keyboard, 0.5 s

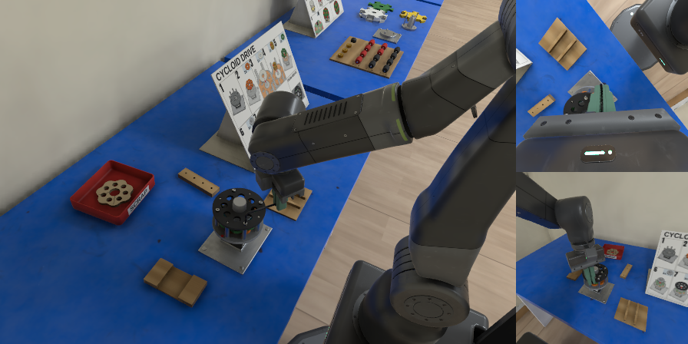R 98 576 513, 13 99 8, 42 2 -91, 3. Base. Camera 736, 6 69 72, 100 -9 0

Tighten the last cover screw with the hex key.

> d2 s8 e7 x3
